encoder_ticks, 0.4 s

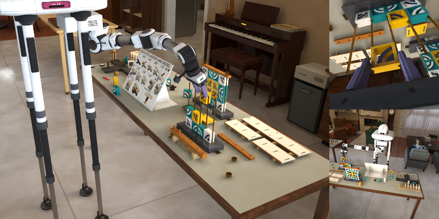R joints 55 103 105 42 97 93 85, 511 -669 267, 45 1 -89, -1 100 1, 53. Torso joints 682. Base. Camera -383 -1890 883, 45 79 -43, 87 -49 2
2676,3220,3240,2528,3151,3107,3013,53,682,0,0,2048

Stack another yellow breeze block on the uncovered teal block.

2662,3170,3260,2567,3173,3053,2963,44,682,0,0,2048
